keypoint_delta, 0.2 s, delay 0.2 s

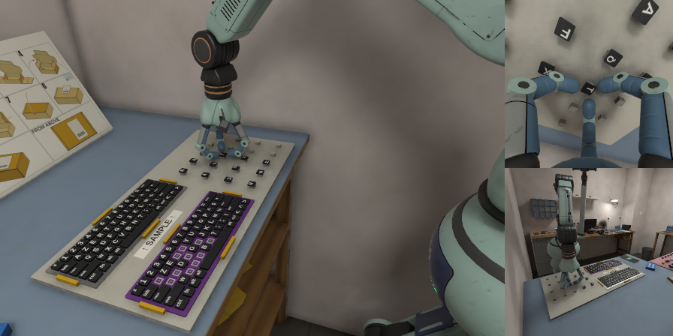R -80 419 751, -1 100 0, -94 -1 34, 26, tips 0 -21 132, 18 10 133, -18 11 132. Base. Camera 435, -1 52 85, 100 2 0

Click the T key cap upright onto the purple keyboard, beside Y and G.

R499500499486500505512500496t500508500i493496499m506496500
